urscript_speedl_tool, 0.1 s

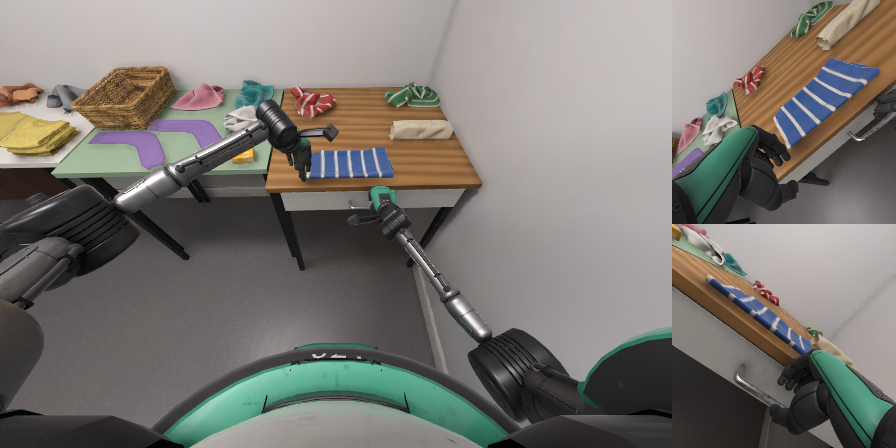R 125 587 486, -2 91 42, -3 -42 91, 28, tips 15 25 124, 21 68 126, 4 68 125, -13 69 122, -28 70 109. L -89 443 485, 0 100 -8, -8 -8 -99, 29, tips 15 -25 124, 21 -69 125, 4 -68 125, -13 -69 121, -28 -71 109. Base. Head 0 52. Camera 1349, 0 82 57, 100 0 0

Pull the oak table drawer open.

speedl(in_tool([0.000, 0.000, 0.000, -0.02, -0.03, -0.01]), a=5) # right
rq_move(182) # right
set_thumb([0.000, 0.000, 0.000]) # right
set_index([0.000, 0.000, 0.000]) # right
set_middle([0.000, 0.000, 0.000]) # right
set_ring([0.000, 0.000, 0.000]) # right
set_little([0.000, 0.000, 0.000]) # right
speedl(in_tool([0.000, 0.000, 0.000, 0.00, 0.00, 0.00]), a=5) # left
rq_move(180) # left
set_thumb([0.000, 0.000, 0.000]) # left
set_index([0.000, 0.000, 0.000]) # left
set_middle([0.000, 0.000, 0.000]) # left
set_ring([0.000, 0.000, 0.000]) # left
set_little([0.000, 0.000, 0.000]) # left
set_base([0.000, 0.000, 0.00])
set_head([0.00, 0.00])
